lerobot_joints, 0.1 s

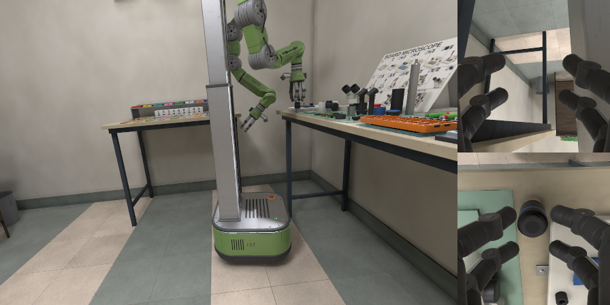R joints -50 -12 22 96 130 133 81, 300 57 896, 2 0 -100, -17 99 -1, 29, tips 18 -22 147, 18 22 147, -18 22 147, -18 -23 146. L joints -9 -48 31 69 144 115 -126, -11 204 733, -67 7 -74, -10 -99 0, 49, tips 18 33 147, 18 -33 146, -18 -33 146, -18 33 146. Torso joints 836. Base. Camera 42 -1210 943, -12 96 -26, 99 10 -8
{"right_j1.pos": -49.9, "right_j2.pos": -11.8, "right_j3.pos": 21.7, "right_j4.pos": 96.2, "right_j5.pos": 129.7, "right_j6.pos": 133.3, "right_j7.pos": 80.6, "right_grip.pos": 23, "right_thumb_x.pos": 18.3, "right_thumb_y.pos": -22.1, "right_thumb_z.pos": 146.6, "right_index_x.pos": 18.4, "right_index_y.pos": 22.5, "right_index_z.pos": 146.7, "right_middle_x.pos": -18.4, "right_middle_y.pos": 22.3, "right_middle_z.pos": 146.6, "right_ring_x.pos": -18.4, "right_ring_y.pos": -22.6, "right_ring_z.pos": 146.5, "left_j1.pos": -9.0, "left_j2.pos": -47.8, "left_j3.pos": 30.7, "left_j4.pos": 68.7, "left_j5.pos": 144.0, "left_j6.pos": 114.8, "left_j7.pos": -125.5, "left_grip.pos": 39, "left_thumb_x.pos": 18.4, "left_thumb_y.pos": 32.7, "left_thumb_z.pos": 146.7, "left_index_x.pos": 18.4, "left_index_y.pos": -32.7, "left_index_z.pos": 146.5, "left_middle_x.pos": -18.4, "left_middle_y.pos": -32.7, "left_middle_z.pos": 146.5, "left_ring_x.pos": -18.4, "left_ring_y.pos": 32.7, "left_ring_z.pos": 146.5, "t1.pos": 835.5, "forward.pos": 0.0, "left.pos": 0.0, "turn_left.pos": 0.0}

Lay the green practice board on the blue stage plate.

{"right_j1.pos": -50.0, "right_j2.pos": -12.2, "right_j3.pos": 23.8, "right_j4.pos": 96.4, "right_j5.pos": 127.0, "right_j6.pos": 137.1, "right_j7.pos": 77.9, "right_grip.pos": 23, "right_thumb_x.pos": 18.2, "right_thumb_y.pos": -22.5, "right_thumb_z.pos": 146.4, "right_index_x.pos": 18.4, "right_index_y.pos": 22.6, "right_index_z.pos": 146.5, "right_middle_x.pos": -18.4, "right_middle_y.pos": 22.2, "right_middle_z.pos": 146.3, "right_ring_x.pos": -18.4, "right_ring_y.pos": -22.7, "right_ring_z.pos": 146.3, "left_j1.pos": -9.0, "left_j2.pos": -47.8, "left_j3.pos": 30.7, "left_j4.pos": 68.7, "left_j5.pos": 143.9, "left_j6.pos": 114.8, "left_j7.pos": -125.5, "left_grip.pos": 39, "left_thumb_x.pos": 18.4, "left_thumb_y.pos": 32.6, "left_thumb_z.pos": 146.8, "left_index_x.pos": 18.4, "left_index_y.pos": -33.5, "left_index_z.pos": 146.7, "left_middle_x.pos": -18.4, "left_middle_y.pos": -33.5, "left_middle_z.pos": 146.7, "left_ring_x.pos": -18.4, "left_ring_y.pos": 32.2, "left_ring_z.pos": 146.7, "t1.pos": 835.5, "forward.pos": 0.0, "left.pos": 0.0, "turn_left.pos": 0.0}
